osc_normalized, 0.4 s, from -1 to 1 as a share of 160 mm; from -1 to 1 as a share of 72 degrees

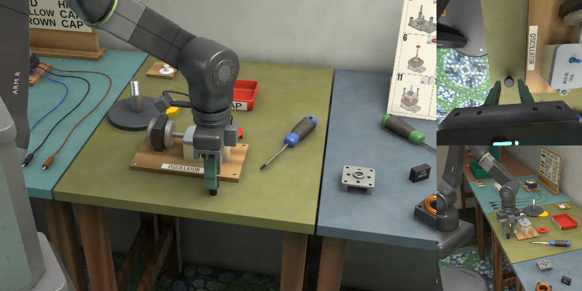R 71 -421 43, 0 0 -100, 78 -62 0, 36. Base. Camera -702 -4 700, 73 -40 -56, -49 -87 -1

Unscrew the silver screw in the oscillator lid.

[0.164, -0.153, 0.301, 0.000, -0.001, -0.048, 0.71, 0.000, 0.000, 0.000]
